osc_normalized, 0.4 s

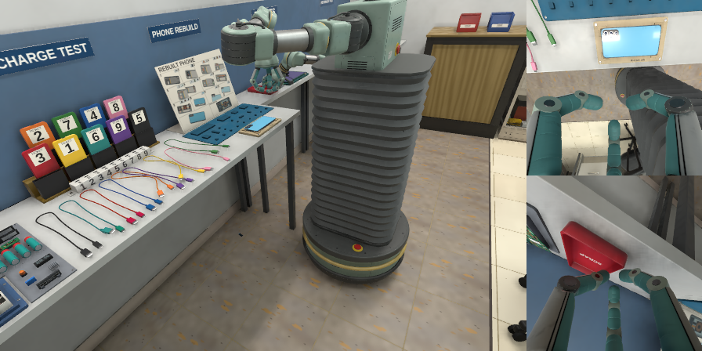R 627 -196 843, 71 0 -71, 0 100 0, 18, tips 0 -17 146, 15 8 147, -15 9 147. L 315 268 989, 0 0 -100, 45 -89 0, 36, tips 0 26 133, 23 -13 133, -22 -13 133. Base. Camera -293 1200 1310, 49 -68 -54, -84 -54 -8

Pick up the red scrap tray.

[0.002, 0.003, -0.058, 0.000, 0.000, 0.000, 0.76, 0.000, -0.030, 0.016, 0.038, 0.021, 0.023, -0.033, 0.021, 0.023, 0.000, 0.000, 0.000, 0.000, 0.000, 0.000, 0.48, 0.000, 0.000, 0.000, 0.000, 0.000, 0.000, 0.000, 0.000, 0.000, 0.000, 0.000, 0.000]
